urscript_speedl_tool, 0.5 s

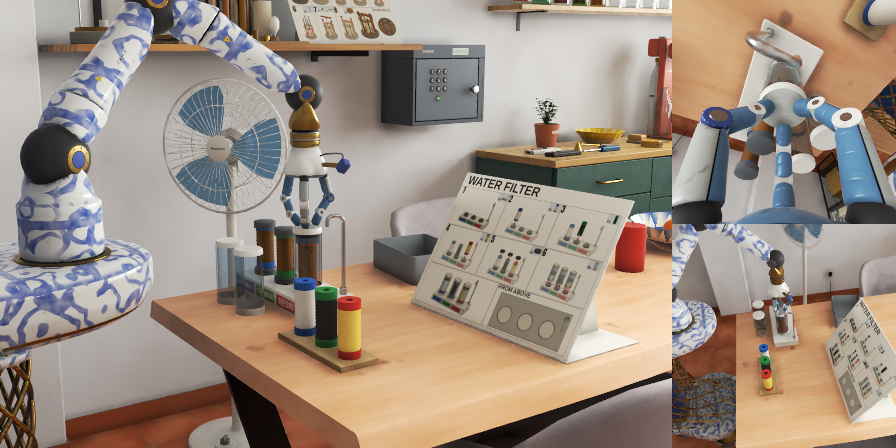R -61 332 1656, 1 100 0, -88 1 -47, 23, tips 0 -20 146, 17 10 146, -18 10 146. Base. Camera 519, 0 20 98, 100 0 0

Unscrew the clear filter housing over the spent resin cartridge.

speedl(in_tool([0.002, 0.000, 0.001, 0.00, 0.00, -2.15]), a=5)
rq_move(212)
set_thumb([0.000, 0.000, 0.000])
set_index([0.000, 0.000, 0.000])
set_middle([0.000, 0.000, 0.000])
set_base([0.000, 0.000, 0.000])
